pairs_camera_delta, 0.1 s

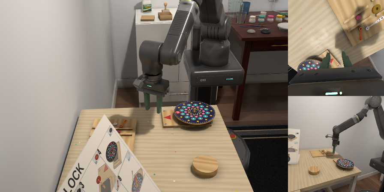R 35 45 1104, 4 86 51, -86 -23 45, 37. Camera 686, -3 -86 -51

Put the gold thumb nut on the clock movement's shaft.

position x=-64 y=+16 z=-8 rotation rx=-0.6 ry=-6.2 rz=-3.3
